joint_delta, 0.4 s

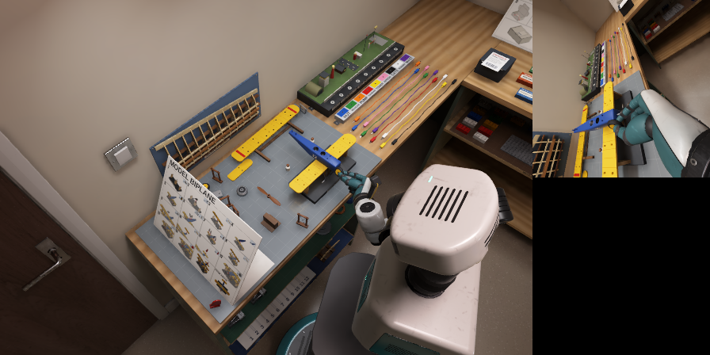R joints -56 35 130 -46 -80 -152, 196 -466 1013, 86 -44 -25, -51 -76 -40, 0, tips 15 38 124, 16 57 125, 7 45 63, -10 43 56, -22 42 51. Torso joints 449. Base. Camera 135 296 2071, 23 -52 -82, -93 -36 -4

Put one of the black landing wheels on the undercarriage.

R484514500501498524500t502516494i503484494m500499500r500500500l500500500 B530518569
